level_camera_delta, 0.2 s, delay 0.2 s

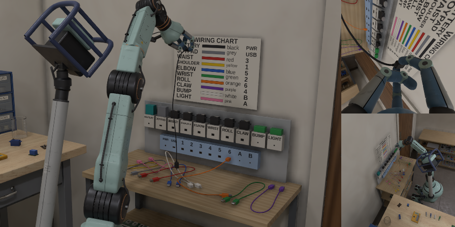R 69 107 1659, 59 63 51, 48 -78 41, 21, tips 0 29 102, 13 2 142, -13 3 142. Base. Camera 652, 0 22 98, 100 -1 0

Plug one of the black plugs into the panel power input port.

R500500500500500500486t500500499i483499491m517497490
